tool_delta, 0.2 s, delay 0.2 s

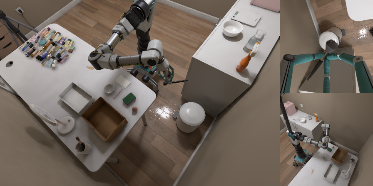R 107 900 529, 32 93 -16, -5 19 98, 6, tips 0 -14 199, 6 4 198, -5 4 198. Base. Camera 1048, -9 89 45, 99 11 0

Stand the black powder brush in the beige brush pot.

R582424469509503477494t500514495i498490498m504488496 B500500500
